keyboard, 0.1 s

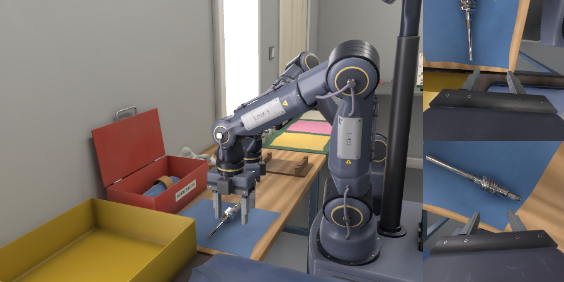R 95 494 1068, 0 100 0, -3 0 100, 63. L 34 464 902, 0 100 0, 89 0 -46, 62. Camera 560, -1 28 96, 100 4 0

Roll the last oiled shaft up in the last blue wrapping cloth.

R> d2 f1 s1 q4 L> d3 f3 w5
